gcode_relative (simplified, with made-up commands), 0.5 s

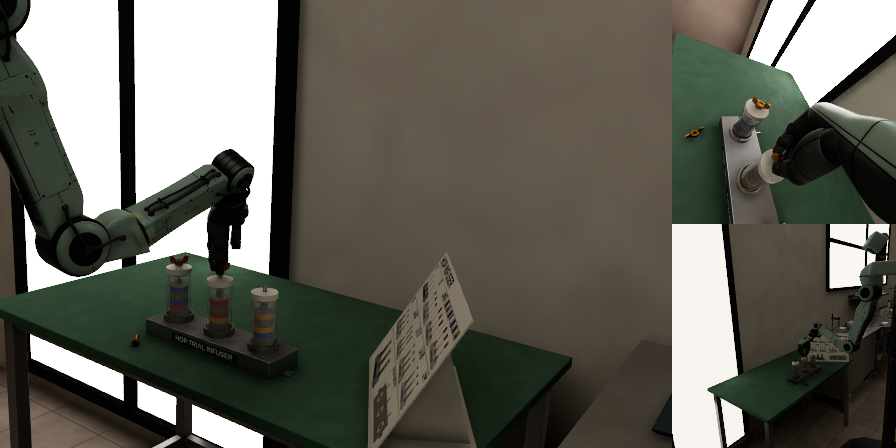R 580 -153 201, 1 -1 -100, 89 46 0, 7, tips 20 42 149, 31 66 150, 8 70 149, -13 52 67. Base. Camera -812 -818 660, 94 27 -23, 29 -96 5

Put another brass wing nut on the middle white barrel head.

G91 G1 X0.1 Y0.4 Z-11.3 A0.0 B0.0 C0.0 S0.0
M100 (index) -0.4 1.0 0.5
